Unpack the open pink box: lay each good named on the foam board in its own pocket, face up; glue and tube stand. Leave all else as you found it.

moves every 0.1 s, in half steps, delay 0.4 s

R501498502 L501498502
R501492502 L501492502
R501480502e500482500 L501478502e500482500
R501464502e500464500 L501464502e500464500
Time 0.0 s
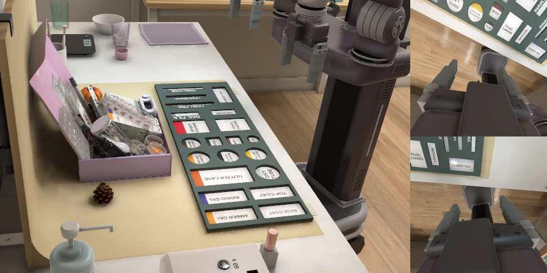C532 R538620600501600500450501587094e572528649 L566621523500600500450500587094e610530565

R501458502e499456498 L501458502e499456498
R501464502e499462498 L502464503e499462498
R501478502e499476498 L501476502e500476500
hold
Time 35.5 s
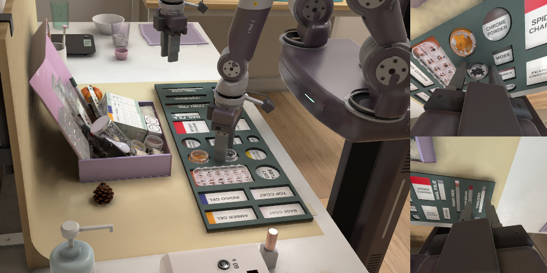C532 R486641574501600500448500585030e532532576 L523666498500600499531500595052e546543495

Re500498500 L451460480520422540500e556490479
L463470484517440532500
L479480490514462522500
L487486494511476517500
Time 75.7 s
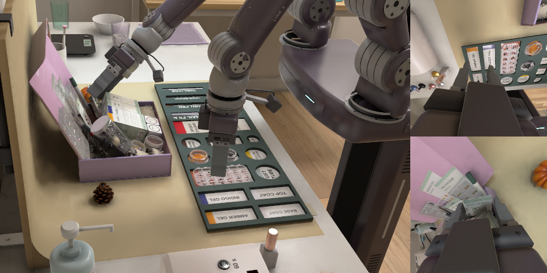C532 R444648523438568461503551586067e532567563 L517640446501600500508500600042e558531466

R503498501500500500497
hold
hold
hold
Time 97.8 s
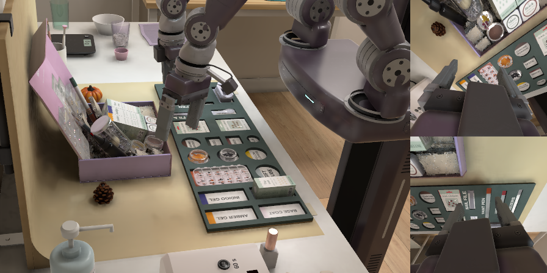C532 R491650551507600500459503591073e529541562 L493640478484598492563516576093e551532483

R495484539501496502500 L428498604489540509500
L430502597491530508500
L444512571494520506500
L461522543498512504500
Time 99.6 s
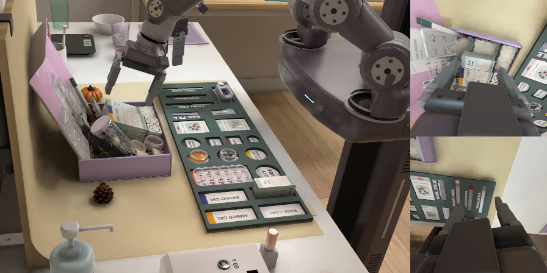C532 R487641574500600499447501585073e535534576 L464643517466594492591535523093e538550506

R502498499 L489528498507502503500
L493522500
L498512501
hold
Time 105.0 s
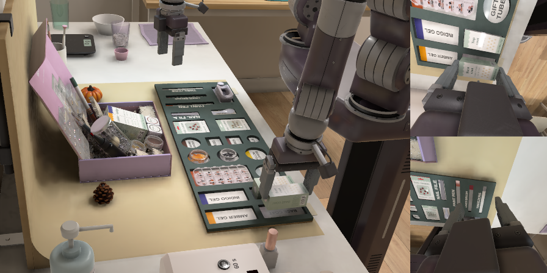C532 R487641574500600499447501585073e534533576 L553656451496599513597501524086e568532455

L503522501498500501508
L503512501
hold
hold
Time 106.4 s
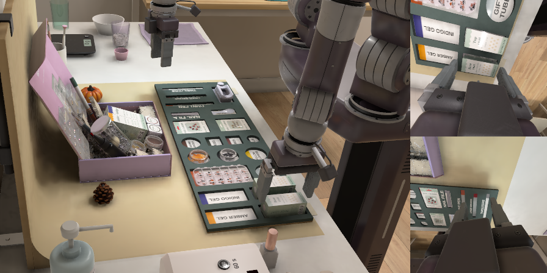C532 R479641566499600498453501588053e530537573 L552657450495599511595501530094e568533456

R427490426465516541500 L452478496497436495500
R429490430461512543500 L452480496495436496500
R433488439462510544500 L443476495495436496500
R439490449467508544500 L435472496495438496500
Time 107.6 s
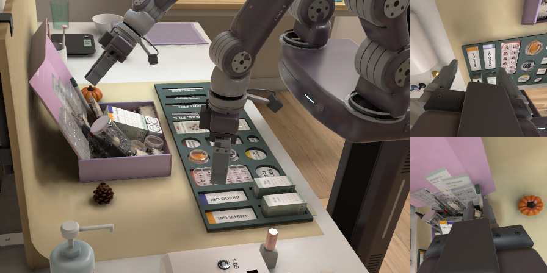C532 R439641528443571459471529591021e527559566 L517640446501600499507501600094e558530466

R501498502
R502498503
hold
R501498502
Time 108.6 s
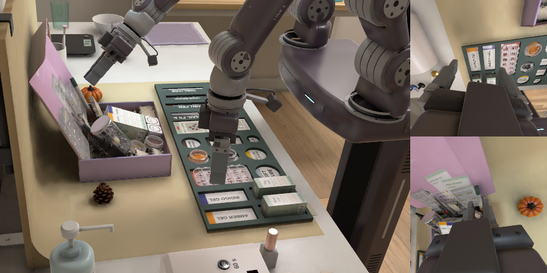C532 R439641529442570459470529591021e527560566 L517640447500600499507501600094e558530466

R479522487
R483516490499502503500
R491508494
hold
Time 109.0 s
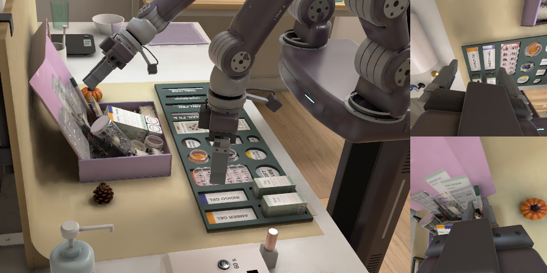C532 R438644528436565458471530591021e531568566 L517640447500600499507501600094e558530466

hold
R501496502498500501497
R501498502
R501498502500500500500
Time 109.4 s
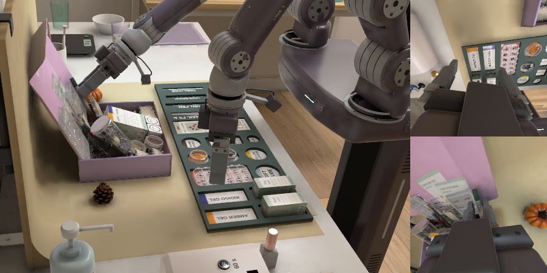C532 R434648525433562459471529591021e529575565 L517640447500600499507501600094e558530466

R503498501500500500497
hold
R503498501500500500497
hold
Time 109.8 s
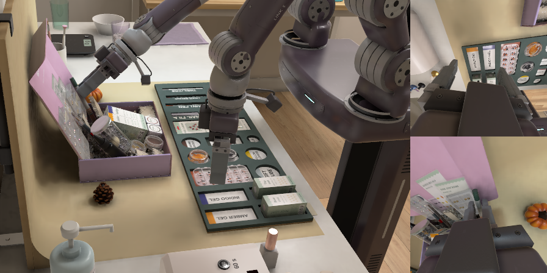C532 R434648525433561458471530591018e529575565 L517640447500600499507501600094e558530466

R501498502500500500497
hold
hold
hold
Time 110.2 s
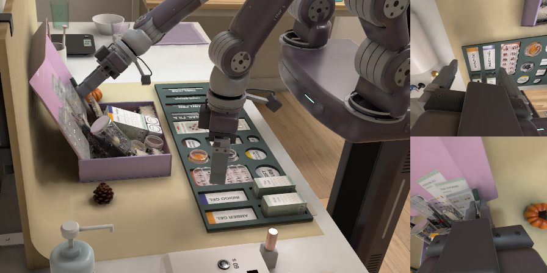C532 R434648525433561458471530591012e529575565 L517640447500600499507501600094e558530466

hold
R491478504
R480458506
R475448510
R475440510500500500497
R483420511499498503507
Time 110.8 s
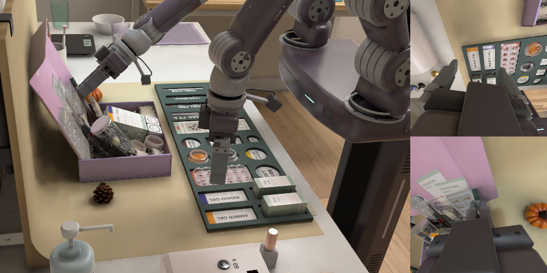C532 R434648525433561458471530591010e529575565 L517640446500600499507501600094e558530466

R502408513498496501500
R547422524501494490500
R592450537506494477500
R618478546508494466500
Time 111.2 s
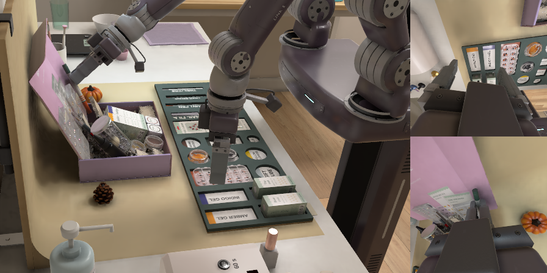C532 R429638527433561458471530591010e526567565 L517640447500600499507501600094e558530466

R626498548509494460500
R630508550513496458500
R631510552517496457500
R631508555522498457500
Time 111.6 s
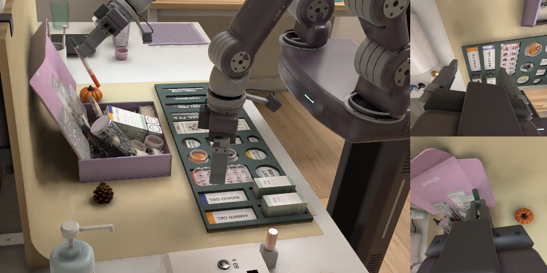C532 R437623532438565457470531590010e532549569 L517640447500600499507501600094e558530466

R631510555524498457500
R628524554528498455500
R618544551531498453500
R589578539534494451500
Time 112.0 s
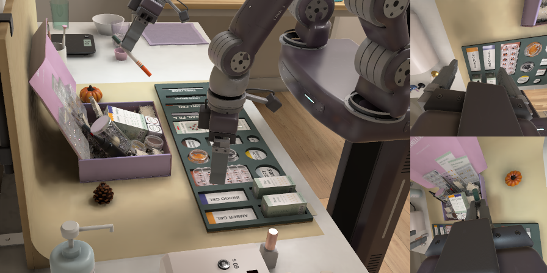C532 R463623542460583461475531592010e542534573 L517640447500600499507501600094e558530466

R557608527536490449500
R530622516535488455500
R515616512530488466500
R509594506518492481500
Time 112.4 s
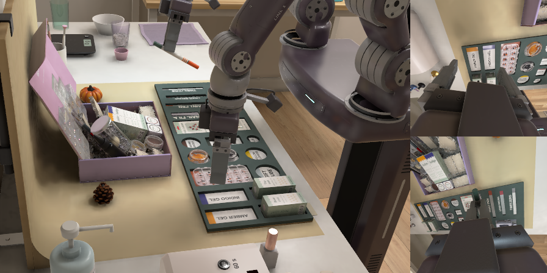C532 R489628553488597478482520596010e549527573 L517640447500600499507501600094e558530466

R506568501507496493500
R504536499
R503512501
hold
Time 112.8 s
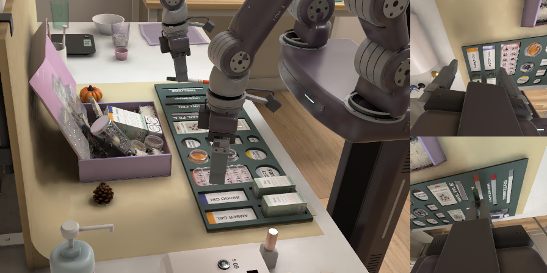C532 R497651557521598503478502597010e528541566 L517640446500600499507501600094e558530466

hold
R502512499498500501500
R503522498497498502500
R502524499
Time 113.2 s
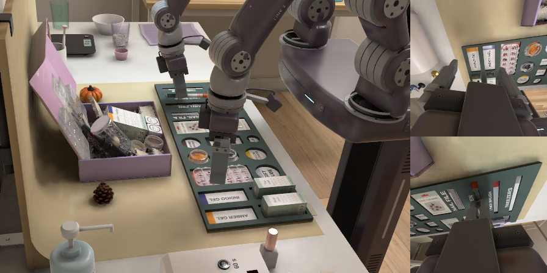C532 R497661558524597506476499597010e522548564 L517640447500600499507501600094e558530466

R500518500498500501512
R500510500
hold
hold
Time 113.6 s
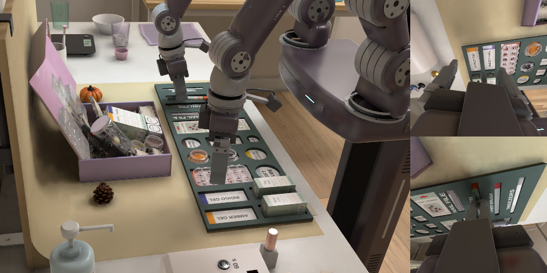C532 R498664557523597506475500597010e522550564 L517640447500600499507501600094e558530466

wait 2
R500486500 L485500520498496504497
R497472502498498501500 L466500542494492506500
R485448517497490507500 L449498563491490508500
R472428538493480514500 L437498578489488512500
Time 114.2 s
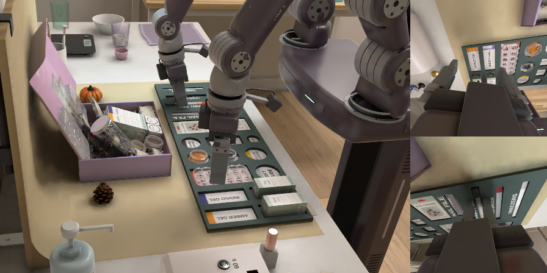C532 R497666557523597505475501597022e520552564 L517640447500600499507501600094e558530466

R466420557490468521500 L429498588486486514500
R465422567489462527500 L428498590487484516470
R468432560493468522500 L425500589488482518500
R476446547497480514500 L425500589486482519489
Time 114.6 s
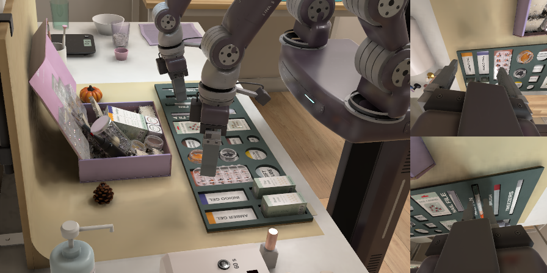C532 R496661558521598505473501596022e523548565 L511640454497600495502505600094e555531471

R486470526500490507500 L425500589486482519500
L426498588487484521495
L426498588490486517500
R503498498500500500500 L426498588491488516500
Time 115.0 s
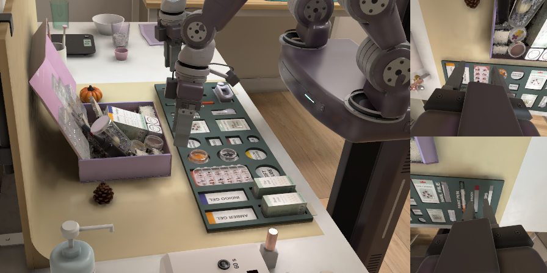C532 R488645570504600500451502587022e533536574 L495640472488598484489515598061e549534484

L430500586493490512500
L434502578495494511500
L447512555497496507500
L464522529499498506500
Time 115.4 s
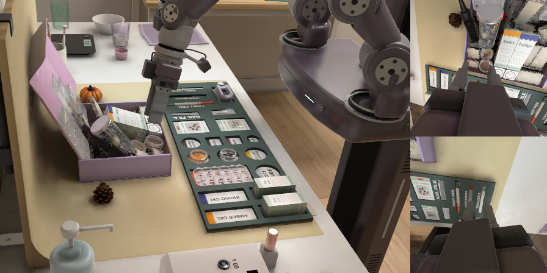C532 R486641574500600500447501585022e535534576 L479640491479594472475523594046e543542498

R502498499 L482518509
hold
hold
hold
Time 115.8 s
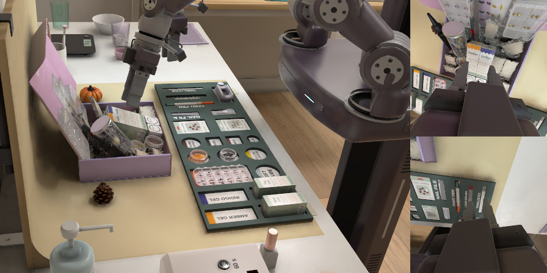C532 R486641574500600499447501585022e535534576 L465641506475591466468525591046e536554508

hold
hold
R502498496 L502498496
hold
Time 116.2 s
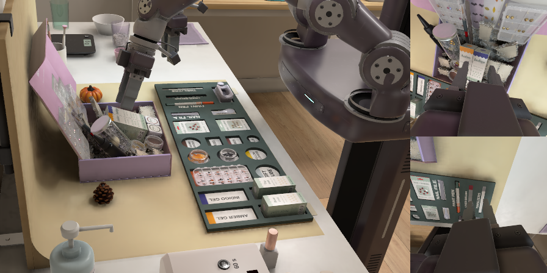C532 R486641574501600499447501585022e535534576 L462644508474590466467525591046e534557509

hold
hold
L496512498
L491526497
L491528497
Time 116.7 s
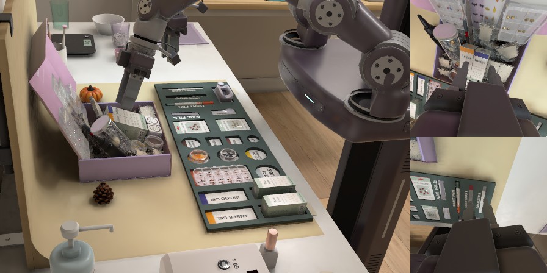C532 R486641574501600499447501585022e535534576 L462644508474590466468524591046e534557509

L494516499
L498506501
L499500506
L499500510
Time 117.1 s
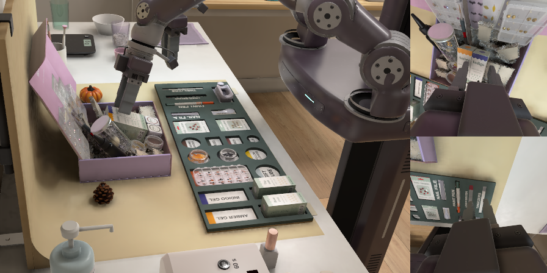C532 R486641574501600499447501585022e535534576 L461647507474591466467525591046e533559509

L498502511
L498500511
L499498510
hold
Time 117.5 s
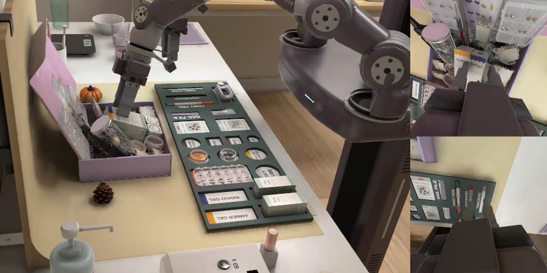C532 R486641574500600499447501585022e535534576 L460649508474590466467525591046e532562509

L502500503
hold
hold
L500496500507512500497
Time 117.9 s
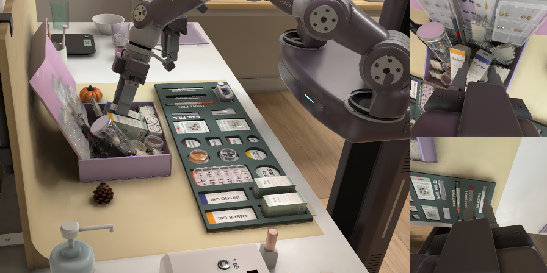C532 R486641574501600499447501585022e535534576 L459649510474590466468525591046e532563511

L497492499513524501500
R503498498 L496488498517532501500
L496490498517534501500
L497490499514534500500
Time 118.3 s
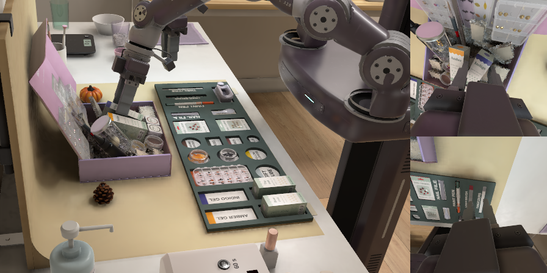C532 R486641574501600499447501585022e535534576 L459649511474590466468525591046e532564511

L497492499513530501500
L497500499509518499500
L496510498504506499500
L496514498
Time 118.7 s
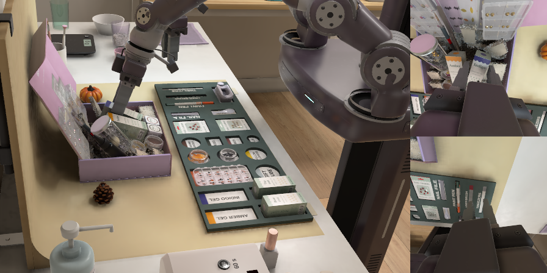C532 R487641574501600499447501585022e535534576 L458648511468593484491514599043e533558506

L496514498
L499508498
hold
hold
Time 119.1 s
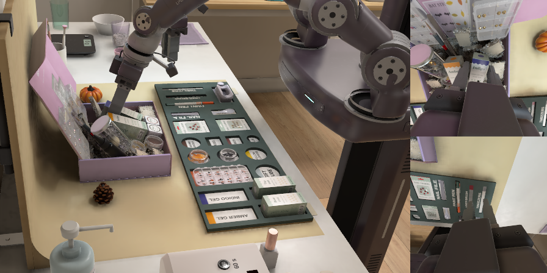C532 R486641574501600499447501585022e535534576 L457649511466594492502509600043e533556502

L502498499500500500497
hold
L503498498500500500497
hold
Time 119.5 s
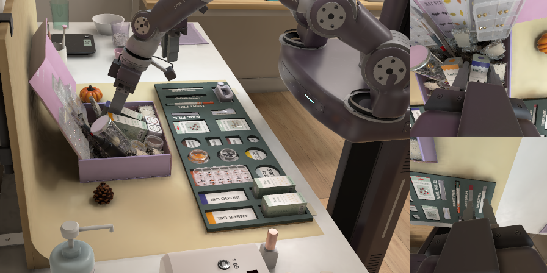C532 R486641574501600499447501585022e535534576 L456651511466594492502509600043e532558502

L502498499500500500497
hold
L502498499500500500497
hold
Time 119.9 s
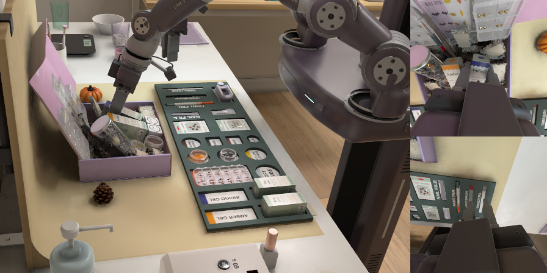C532 R486641574501600499447501585022e535534576 L456651511467594492502509600037e532558502

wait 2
L503478501
L503456501
L502440499
L506438494
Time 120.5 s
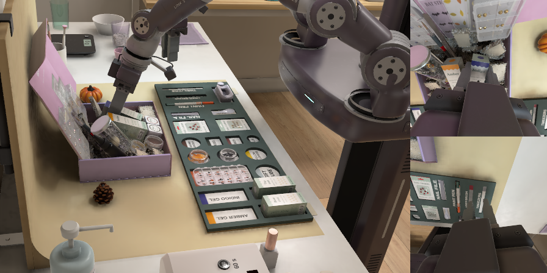C532 R486641574501600499447501585022e535534576 L456651510467594492502509600034e532558502

L527444475502496496500
L553458453504492492500
L574476434507490488500
L587488422506488487500
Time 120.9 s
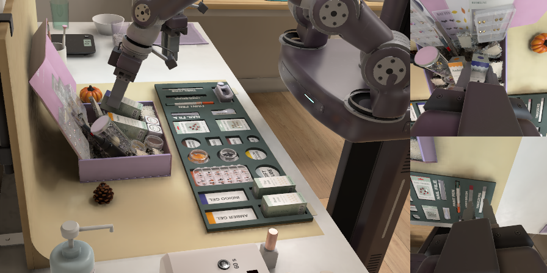C532 R486641574501600499447501585022e535534576 L456642511467594492502509600034e534554502

L591496417506486484500
L593498416505486482500
L593500416505484479500
L594502418505484479500
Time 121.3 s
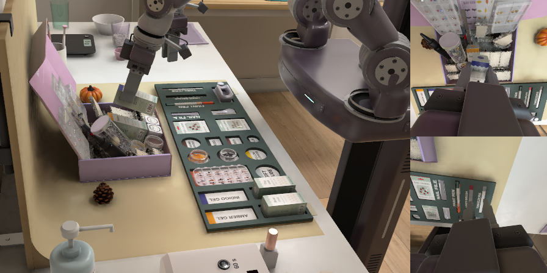C532 R487641574501600499447501585022e535534576 L468635500472596494497505600034e541543497

L594514418505484479500
L591528420505486482500
L586544423503490486500
L580556429501492490500
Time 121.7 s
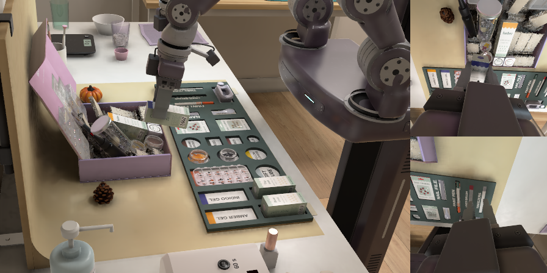C532 R486641573501600499447501585022e535534576 L487634483484599496487502599034e549535487

L574566434502492492500
L565568442500494493500
L549562458499496496500
L531550474
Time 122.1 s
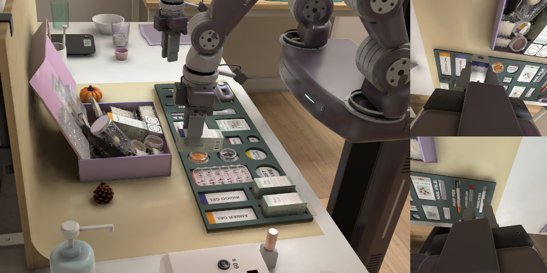C532 R487641573501600499447501585022e535534576 L505642467495600499479500598034e553532478

Re500502500 L515528487e480514485
L507508496
hold
hold
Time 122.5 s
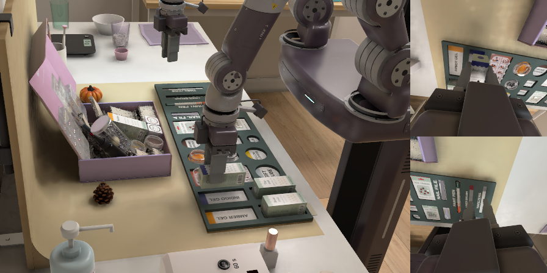C532 R487641573501600499447501585022e535534576 L516655457499600500475500597034e550537469

hold
hold
L501498502
hold
L501498502
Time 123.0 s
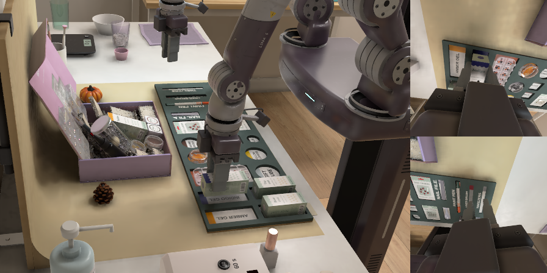C532 R487641573501600499447501585022e535534576 L518658456499600499475500597034e548539467

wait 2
L503512501502500499500
L506524501503500498500
L506528501
L503522501502500499512
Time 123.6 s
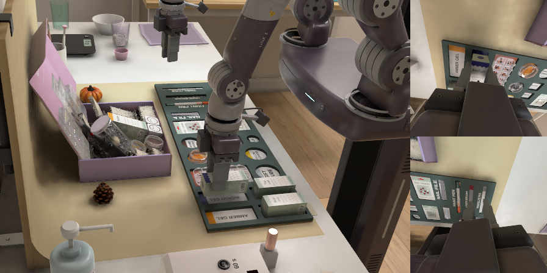C532 R487641573501600499447501585022e535534576 L517658456499600499475500597034e548539468

L503512501
hold
hold
hold
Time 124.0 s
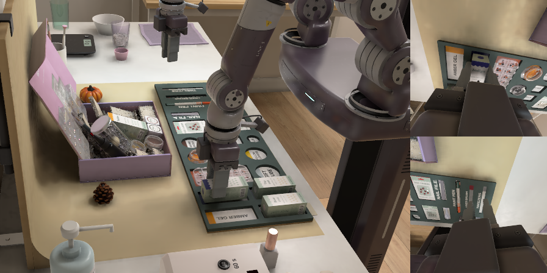C532 R486641573501600499447501585022e535534576 L518662456500600501475499597034e546542466

L500486500
L498470501
L493444507499500503500
L482422517
L462410533499500506500
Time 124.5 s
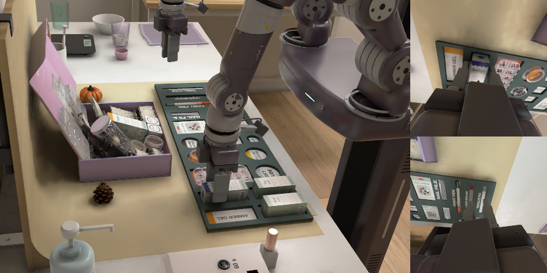C532 R487641573501600499447501585022e535534576 L518663456501600501475499597046e545543466

L444414550497500507500
L428438565498502508500
L416464576498502508500
L409484580498500508500
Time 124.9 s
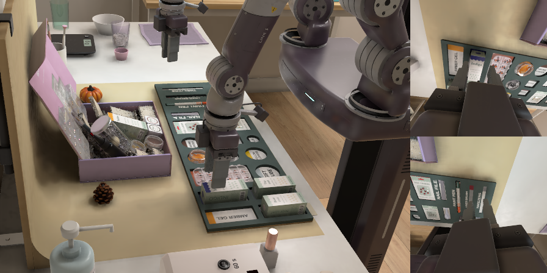C532 R487641573501600499447501585022e535534576 L516653458499600501475499597046e550536469

L408494581499500510500
L409500583499500510500
L409500583499500510500
L410502582499500510500
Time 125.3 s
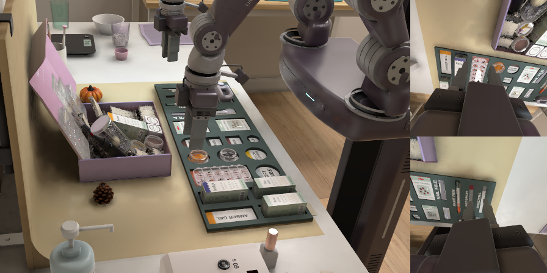C532 R487641573501600499447501585022e535534576 L502640470494600499476500597046e552532478

L416506576499500510500
L437518554498502508500
L461530531
L481522515
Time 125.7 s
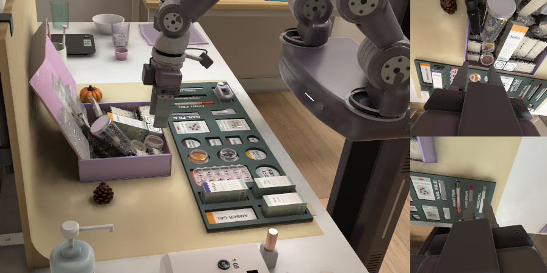C532 R486641573500600499447501585022e535534576 L482639487488599497476500597046e543539488

hold
hold
L503500498
L503500498499498503500
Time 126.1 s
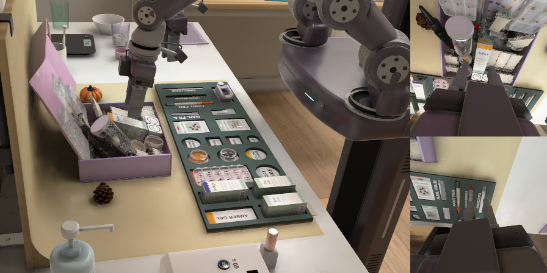C532 R486641574500600499447501585022e535534576 L468642499484599496476500597046e536549494

L506502498498498511500
L510504501496500522500
L513504501495500525500
L514506503496500522500
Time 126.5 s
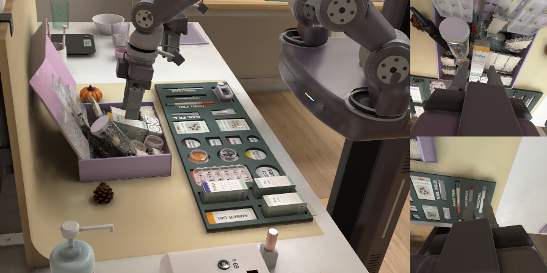C532 R487641574501600499447501585022e535534576 L467643499483599496476500597046e535550495

L503520501497500514500
L493536497
L488540496
L489532495
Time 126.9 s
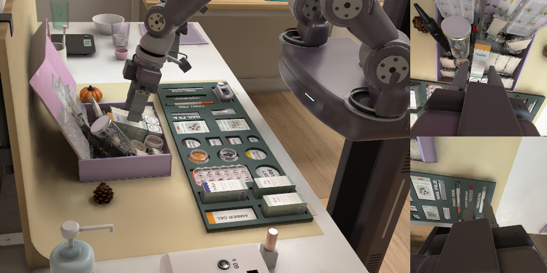C532 R487641574501600499447501585022e535534576 L468645499471596493475500597046e538546496

L495516496
hold
hold
L502498499500500500497
